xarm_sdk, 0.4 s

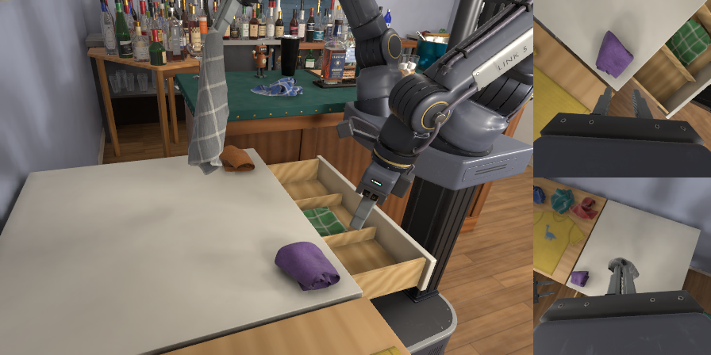R 619 -36 1217, 52 22 -83, 39 -92 0, 2. L 458 289 940, 12 -17 -98, -82 -57 0, 37. Base. Camera 837 680 1301, -37 -79 -49, -91 41 4
right.set_servo_cartesian([618.8, -36.4, 1216.9, -180.0, -34.2, 23.0])
right.set_gripper_position(18)
left.set_servo_cartesian([457.9, 289.3, 940.5, -179.9, -12.0, -55.0])
left.set_gripper_position(285)
base.move(0.0, 0.0, 0.0)

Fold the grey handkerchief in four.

right.set_servo_cartesian([613.1, -12.6, 1224.8, -180.3, -34.9, 22.5])
right.set_gripper_position(33)
base.move(-0.1, 0.0, 0.0)
